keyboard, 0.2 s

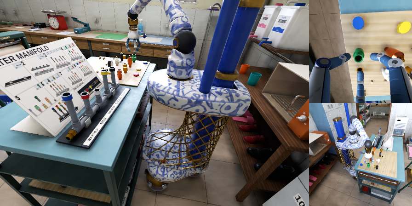R -147 326 1175, 1 100 -2, -66 -1 -75, 56, tips 0 -36 146, 31 18 147, -31 18 146. Base. Camera 1235, 3 58 82, 100 -6 0

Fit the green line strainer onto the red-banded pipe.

> w2
